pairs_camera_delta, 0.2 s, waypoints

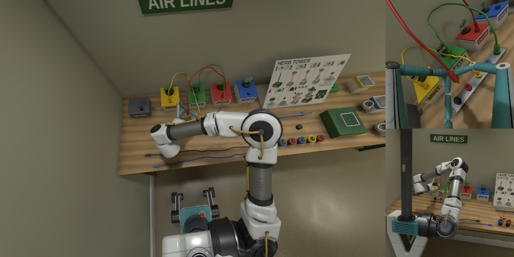R -22 -115 804, 27 -65 71, 31 75 58, 9, tips 0 -9 164, 13 10 167, -8 -1 165. Base. Camera 848, 0 -36 -93

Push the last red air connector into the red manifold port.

position x=+5 y=+7 z=+46 rotation rx=-0.1 ry=-0.1 rz=+0.0 grip=-9 thumb thumb_x=+0 thumb_y=+5 thumb_z=-3 index index_x=-11 index_y=-9 index_z=-6 middle middle_x=+9 middle_y=+1 middle_z=-4 | base forward=+0 left=+1 turn_left=+0.0
